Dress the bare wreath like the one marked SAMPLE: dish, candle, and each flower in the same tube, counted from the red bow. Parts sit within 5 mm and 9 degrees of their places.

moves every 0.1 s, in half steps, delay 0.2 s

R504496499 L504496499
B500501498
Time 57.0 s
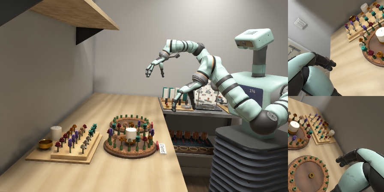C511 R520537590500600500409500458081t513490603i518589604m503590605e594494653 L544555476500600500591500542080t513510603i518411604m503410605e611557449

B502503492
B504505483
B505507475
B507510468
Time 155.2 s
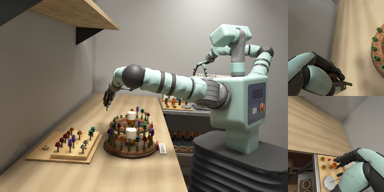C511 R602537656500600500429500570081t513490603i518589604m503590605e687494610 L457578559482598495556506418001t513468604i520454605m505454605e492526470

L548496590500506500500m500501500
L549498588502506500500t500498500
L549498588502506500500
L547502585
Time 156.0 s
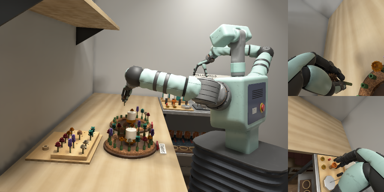C511 R602537656500600500429500570081t513490603i518589604m503590605e687494610 L478579599482598497550506414001t513467604i520454605m505454605e494530506

L503506503
hold
hold
hold
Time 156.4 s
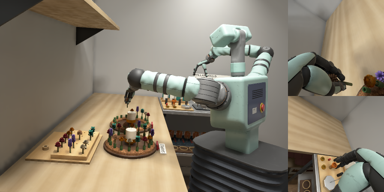C511 R602537656500600500429500570081t513490603i518589604m503590605e687494610 L481583605481598497548507413000t513467604i520454605m505455606e496533511

hold
L501498496t501500500
L499498494
hold
hold
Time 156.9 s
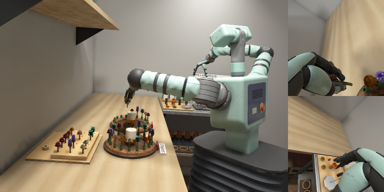C511 R602537656500600500429500570081t513490603i518589604m503590605e687494610 L481583605481598498548507413001t513468604i520454605m505455606e496533511

hold
L499514496e501502504
L499530494
L499538494
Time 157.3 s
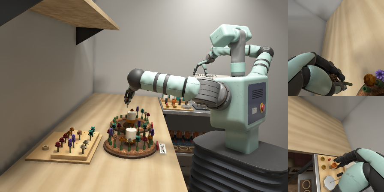C511 R602537656500600500429500570081t513490603i518589604m503590605e687494610 L481584605481598498548507413001t514468605i520454605m505455605e495533511

L499542496t499500500
L496534499500500500500
L494526499
L499518498
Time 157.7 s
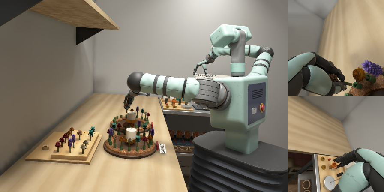C511 R602537656500600500429500570081t513490603i518589604m503590605e687494610 L480593604481598497549507413001t513468605i520454605m505455605e495537511

L505514497i500499500m500498500
L505512497t500499500i500501500m500501500
L502512499i500499500m500498500
L502506499
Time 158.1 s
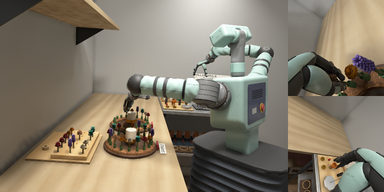C511 R602537656500600500429500570081t513490603i518589604m503590605e687494610 L480598604481598497548507413001t513468605i520454605m505454605e496540512

hold
hold
Lt500501500
hold
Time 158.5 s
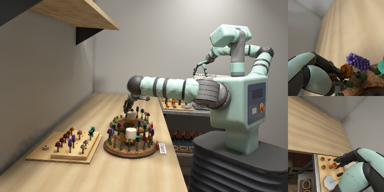C511 R602537656500600500429500570081t513490603i518589604m503590605e687494610 L481599605481598497549507413001t513467605i520453605m505453605e496541512

Lt500504500i500497500m500497500
Lt500509500i500491500m500491500
L500494498t500512500i500487500m500488500
Lt500511500
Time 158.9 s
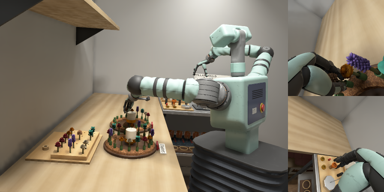C511 R602537656500600500429500570081t513490603i518589604m503590605e687494610 L481599604481598497549507413005t513470605i520452605m505451605e496541512

L501494496
L501490496t500503500m500498500
L500478498
L501464496
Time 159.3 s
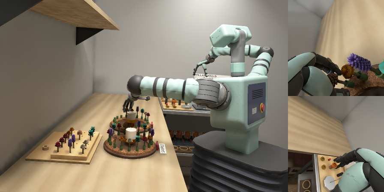C511 R602537656500600500429500570081t513490603i518589604m503590605e687494610 L481599604481598497549507413028t513481605i520440605m505440605e496541512

L498448491
L494440484500498500500
L481448460500496500500
L467462432500492500500
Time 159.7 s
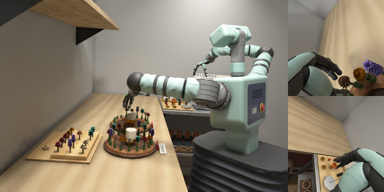C511 R602537656500600500429500570081t513490603i518589604m503590605e687494610 L480590604481598498549507413029t513482605i520440605m505440605e495537511

L458476416500490500500e484476430
L455488407498490500500
L453494404499490498500
L451498404500490498500
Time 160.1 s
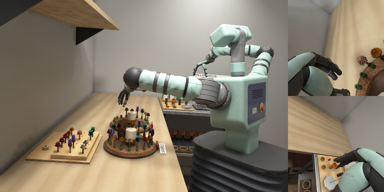C511 R602537656500600499429500570081t513490603i518589604m503590605e687494610 L473583589481598497554508416029t513482605i520440605m505440605e492531499

L451498406500490500500
L453498406498490500500
L455498407498488500500
L455498407498488500500
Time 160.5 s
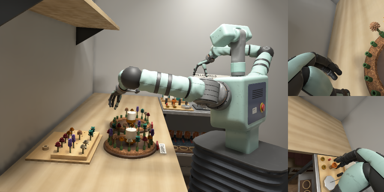C511 R602537656500600500429500570081t513490603i518589604m503590605e687493610 L462583568482598495560508420029t513482605i520440605m505440605e491529480

L453498406500490500500
L453496406500490500500
L455496407498490500500
L455498407498490500500
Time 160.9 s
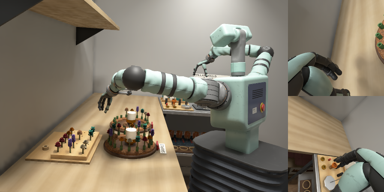C511 R602537656500600500429500570081t513490603i518589604m503590605e687493610 L451583548482598494566507425029t513482605i520440605m505440605e493527464

L455498407500490500500
L453496406500488500500
L454496409500488500500
L454496409500490500500
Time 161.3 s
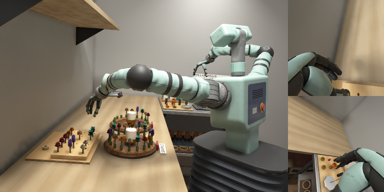C511 R602537656500600500429500570081t513490603i518589604m503590605e687493610 L440583527483598492572507431029t513482605i520440605m505440605e498525452

L455498407500490502500
L455500407500490502500
L457506414498490500500
L461512423498490500500
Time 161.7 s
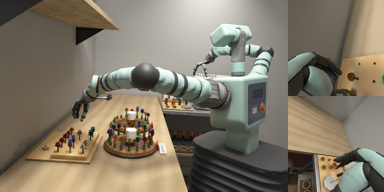C511 R602537656500600500429500570081t513490603i518589604m503590605e687493610 L430583507483598491577507437029t513482605i520440605m505440605e503523444

L474520446
L487522470500496500500
L497512487
L501502496500500502500
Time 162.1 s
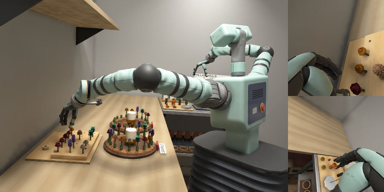C511 R602537656500600500429500570081t513490603i518589604m503590605e687493610 L422587492485598490581506441029t513482605i520440605m505440605e504523441

hold
hold
hold
hold
L503496503
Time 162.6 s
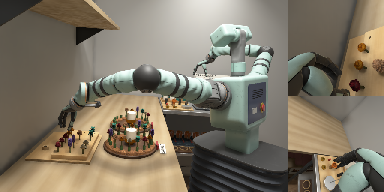C511 R602537656500600500429500570081t513490603i518589604m503590605e687493610 L421589491484598489581507441029t513482605i520440605m505440605e504524441

hold
hold
L502496500
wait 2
L502514499
L502532499e493504511
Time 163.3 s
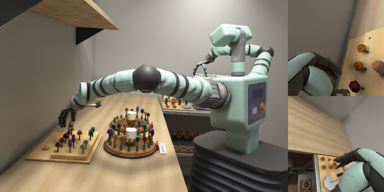C511 R602537656500600500429500570081t513490603i518589604m503590605e687493610 L422589492484598489581507441029t513482605i520440605m505440605e504524441

L502548500
L502556500
L502548499
L502530499
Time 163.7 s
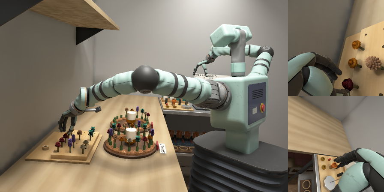C511 R602537656500600500429500570081t513490603i518589604m503590605e687494610 L422596492484598489581507441029t513482605i520440605m505440605e502525443

L502512499
hold
hold
Lt500496500i500502500m500503500
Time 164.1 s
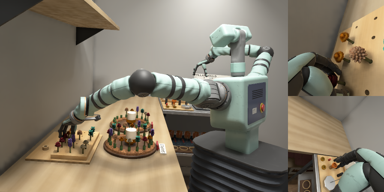C511 R602537656500600500429500570081t513490603i518589604m503590605e687494610 L421604492484598489581507441029t513482605i520440605m505440605e501528445

Lt500494500i500504500m500505500
Lt500494500i500504500m500505500
Lt500495500i500504500m500505500
Lt500495500i500504500m500505500
Lt500495500i500504500m500505500
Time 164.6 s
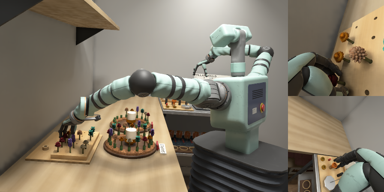C511 R602537656500600500429500570081t513490603i518589604m503590605e687494610 L422604492484598489581507441020t513477605i520443605m505444605e501528445

Lt500495500i500504500m500506500
Lt500496500i500505500
Li500505500
Lt500497499i500501500m500502499
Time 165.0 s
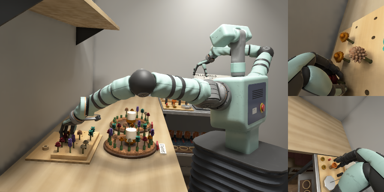C511 R602537656500600500429500570081t513490603i518589604m503590605e687494610 L422604492484598489581507441009t513471605i520448605m505450606e501528445

L502494500t500499500i500502500m500500499
L502484500
L502468499m500499500
L502444499
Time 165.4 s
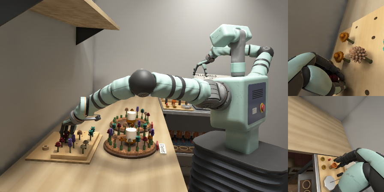C511 R602537656500600500429500570081t513490603i518589604m503590605e687494610 L422603492484598489581507441003t513468604i520451605m505453605e501528445

L504424501
L508414510
L513412522500502498500
L524426547500504498500
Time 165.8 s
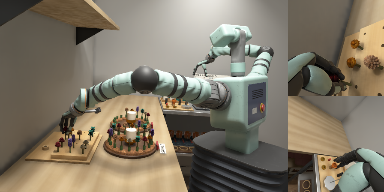C511 R602537656500600500429500570081t513490603i518589604m503590605e687494610 L422593492484598489581507441003t513468605i520453605m505453605e503524442

L534448572500506500500
L541470586500508500500
L545486593500510500500
L547494596502510500500
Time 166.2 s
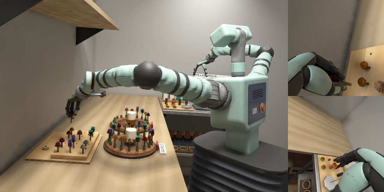C511 R602537656500600500429500570081t513490603i518589604m503590605e687494610 L426577502484598490579507439003t513468605i520453605m505453605e504521442

L547496596502508500500
L547496594500508500500e474506549
L549496594500510500500e475504554
L549498596500510500500e476504558
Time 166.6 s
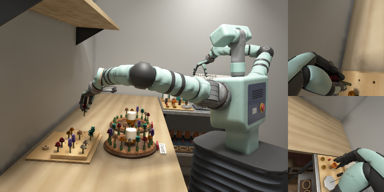C511 R602537656500600500429500570081t513490603i518589604m503590605e687494610 L436576523483598491575507434003t513468605i520453605m505453605e500523449

L547498596500510500500e477508560
L547496594502510500500
L547498594502508499500
L547496596500508498500
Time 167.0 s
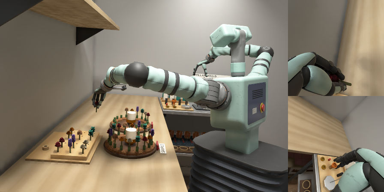C511 R602537656500600500429500570081t513490603i518589604m503590605e687494610 L446576545482598492570507429003t513468605i520453605m505453605e495524461

L545496593500510500500
L545496593502510500500
L547498594502508500500
L547498594502508500500
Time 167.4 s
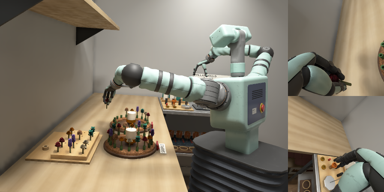C511 R602537656500600500429500570081t513490603i518589604m503590605e687494610 L456576566483598493565506424003t513468605i520453605m505453605e491526478

L546498591501510502500
L544506589500510502500e516508588
L540512580500508500500
L528518554502504500500
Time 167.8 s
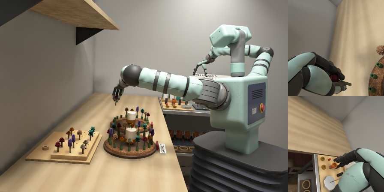C511 R602537656500600500429500570081t513490603i518589604m503590605e687494610 L467576587482598495560507420003t513468605i520453605m505453605e492528496

L516524528502502500500
L506516508502502500500
hold
L499496496
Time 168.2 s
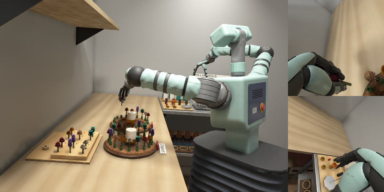C511 R603537656500600500429500570081t513490603i518589604m503590605e687493610 L473581601482598495557506418003t513468605i520453605m505453605e495531509

hold
hold
L501506496
L504518493
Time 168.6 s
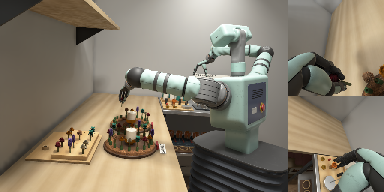C511 R602537656500600500429500570081t513490603i518589604m503590605e687494610 L473581601482598496556507417003t513468605i520453605m505453605e495531509

L504530491
L504538493
L503536495
L501532496
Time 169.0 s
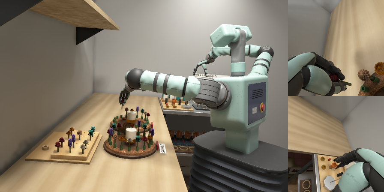C511 R602537656500600500429500570081t513490603i518589604m503590605e687494610 L474586600482598496556507417003t513468605i520453605m505453605e495533508

L496528499
L494524501
L494518499
L499514498
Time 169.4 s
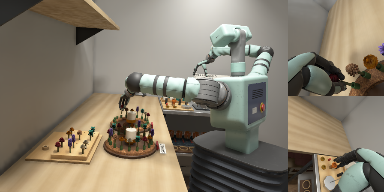C511 R602537656500600500429500570081t513490603i518589604m503590605e687494610 L474594600482598496556507417003t513468605i520453605m505453605e495538509

L501512496
L501512496
hold
hold
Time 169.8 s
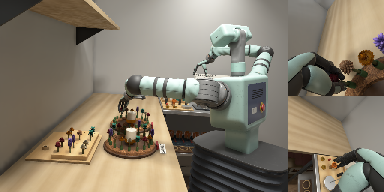C511 R602537656500600500429500570081t513490603i518589604m503590605e687494610 L473598600482598496556507417003t513468605i520453605m505453605e495540509

hold
hold
hold
L501496496
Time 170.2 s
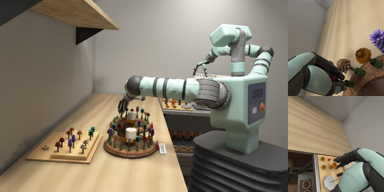C511 R602537656500600500429500570081t513490603i518589604m503590605e687494610 L473599600482598496556507417003t513468605i520453605m505453605e495541509

hold
L501498496
hold
hold
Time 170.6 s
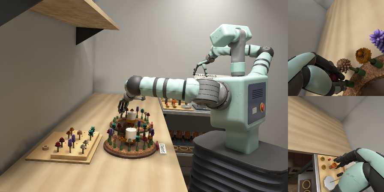C511 R602537656500600500429500570081t513490603i518589604m503590605e687494610 L473599600482598496556507417003t513468605i520453605m505453605e495541509

hold
L501496496t500503500i500497500m500498501
L501494496t500509500i500492500m500492501
L500494498t500513500i500488500m500488500
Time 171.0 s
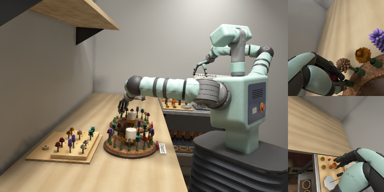C511 R602537656500600500429500570081t513490603i518589604m503590605e687494610 L473599600482598496556507417003t513468605i520453605m505453605e495541509

L500494498i500490500
L500494498
L500492498
L501480496
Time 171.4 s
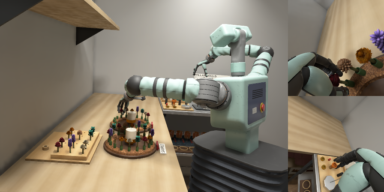C511 R602537656500600500429500570081t513490603i518589604m503590605e687494610 L473599600482598496556507417024t513479605i520442605m505442605e495541509

L501464496e500478500
L499452494
L497446485
L489454458500496498500
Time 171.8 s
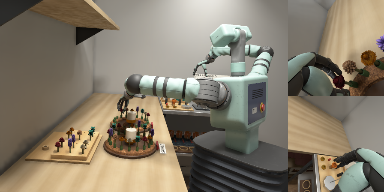C511 R602537656500600500429500570081t513490603i518589604m503590605e687493610 L473595600482598496556507417029t513481605i520440605m505440605e494538509

L481464434501494496500
L475478414501492494500
L470488402502492492500
L469494400502492492500
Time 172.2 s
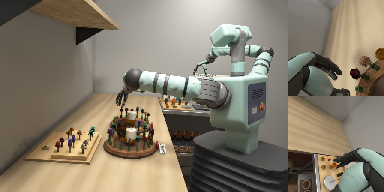C511 R603537656500600499429500570081t513490603i518589604m503590605e687493610 L470585592483598496558507419029t513481605i520440605m505440605e492532500

L469498400501490494500
L470498400501490494500e506482417
L471498398502492492500
L470498400502492492500
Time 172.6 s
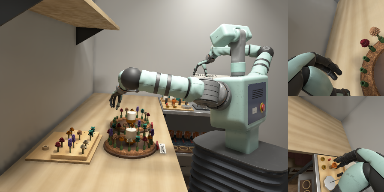C511 R602537656500600500429500570081t513490603i518589604m503590605e687493610 L464584571488599497564506423029t513481605i520440605m505440605e490530480

L470498400501490494500
L470498400501490494500
L470498400501492494500
L472500403501492494500
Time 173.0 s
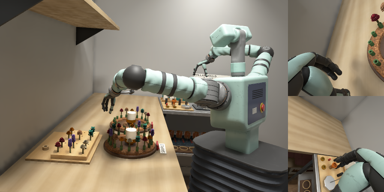C511 R602537656500600500429500570081t513490603i518589604m503590605e687494610 L457584549492600498569504428029t513481605i520440605m505440605e494526461

L472502403501490494500
L473508407501490494500
L475516418501492494500
L483522444
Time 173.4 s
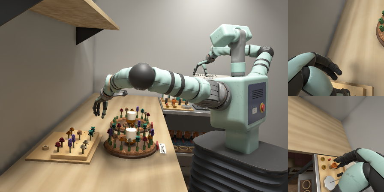C511 R602537656500600500429500570081t513490603i518589604m503590605e687494610 L450585527497600500574502432029t513481605i520440605m505440605e501523447

L493522470500498498500
L498512489
L500502498
hold
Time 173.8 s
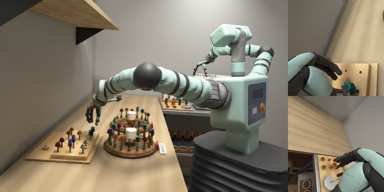C511 R602537656500600500429500570081t513490603i518589604m503590605e687494610 L446590514500600501576501435029t513481605i520440605m505440605e504522441

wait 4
L502498500
hold
L502496500
hold
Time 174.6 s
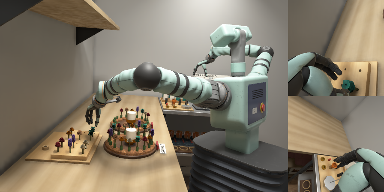C511 R602537656500600500429500570081t513490603i518589604m503590605e687494610 L446590514500600500576500435029t513481605i520440605m505440605e504522442

hold
L502514499
L502528499
L502530499
L502526499
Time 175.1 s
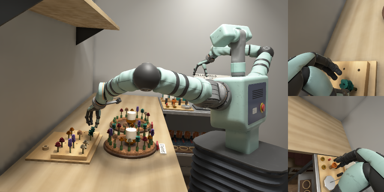C511 R602537656500600500429500570081t513490603i518589604m503590605e687494610 L446593514500600500576500435029t513481605i520440605m505440605e504523442

hold
L502502500
hold
L502496499
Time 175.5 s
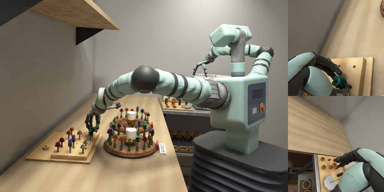C511 R602537656500600500429500570081t513490603i518589604m503590605e687494610 L446597514500600501576500435029t513481605i520440605m505440605e503525443

Lt500496500i500503500m500502500
Lt500493500i500508500m500508500
Li500508500m500510500
Lt500495500m500505500
Lt500495500i500504500m500504500
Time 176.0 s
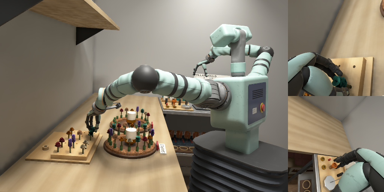C511 R602537656500600500429500570081t513490603i518589604m503590605e687494610 L446598514500600500576500435020t513477605i520445605m505445605e503525443

Lt500495498i500501499m500501499
L502496499i499502499
L502484499
L502468500t500496499
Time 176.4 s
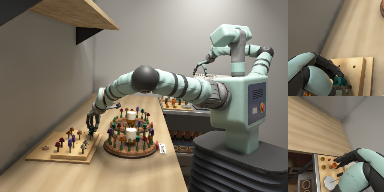C511 R602537656500600500429500570081t513490603i518589604m503590605e687494610 L446597514500600500576500435014t513475605i520448605m505448605e503525443

L502446500
L502428500
L505420505
L507418514
